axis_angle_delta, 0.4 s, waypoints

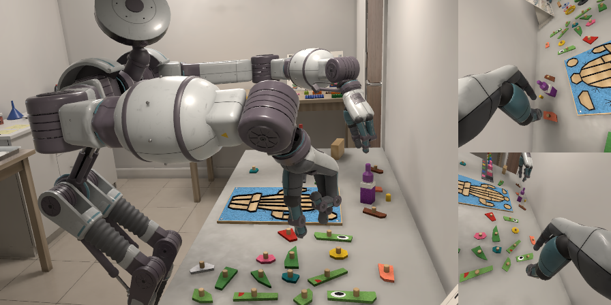R 743 -675 194, 0 0 -100, 62 78 0, 25, tips 21 26 154, 23 89 155, 9 54 93. L 881 -61 154, 13 6 -99, -38 93 0, 14, tips 21 -34 153, 23 -83 155, 8 -54 92. Base. Camera 766 -1417 557, -21 93 -29, 98 20 -8

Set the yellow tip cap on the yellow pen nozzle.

right position: 0.0 0.0 0.0; rotation: 0.92 0.39 0.10 0.1; gripper: 2.6; thumb: -0.1 0.0 -0.1; index: 0.1 0.0 0.0; middle: 0.0 0.0 -0.1
left position: 5.5 -6.8 -5.3; rotation: 0.06 -0.30 -0.95 10.3; thumb: 0.0 0.1 0.0; index: 0.0 0.0 0.0; middle: 0.0 0.1 -0.1
base: 0.0 0.0 0.0
